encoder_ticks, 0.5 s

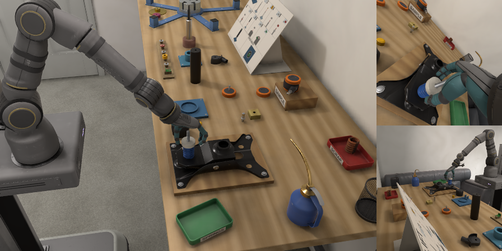R joints -15 18 -25 118 48 11 -45, 514 -49 112, 0 0 -100, 99 -11 0, 56, tips 13 5 105, 20 73 105, 5 73 105. Torso joints 571. Base. Camera 396 -820 817, 11 76 -64, 99 -15 -1
1881,2257,1761,3395,2598,2173,1531,56,13,5,105,20,73,105,5,73,105,571,0,0,2048

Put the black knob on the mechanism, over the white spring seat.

1869,2167,1729,3334,2481,2350,1500,80,13,-7,105,20,86,105,5,86,105,571,0,0,2048
